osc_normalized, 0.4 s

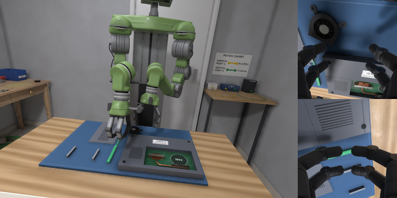R 574 -134 91, 24 -1 -97, 93 -28 23, 12, tips 19 -14 130, 18 14 130, -18 14 130, -18 -14 130. L 406 -24 80, 17 -13 -98, 8 99 -11, 71, tips 18 44 147, 18 -43 147, -18 -43 146, -18 43 147. Base. Camera 1090 -68 426, -95 7 -31, 5 100 7

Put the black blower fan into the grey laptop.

[-0.046, -0.531, 0.087, 0.009, -0.220, -0.119, 0.80, 0.000, 0.000, 0.000, 0.000, 0.000, 0.000, 0.000, 0.000, 0.000, 0.000, 0.000, 0.000, -0.157, -0.294, -0.040, 0.049, -0.088, -0.567, -0.14, 0.000, 0.000, 0.000, 0.000, 0.000, 0.000, 0.000, 0.000, 0.000, 0.000, 0.000, 0.000, 0.000, 0.000, 0.000]
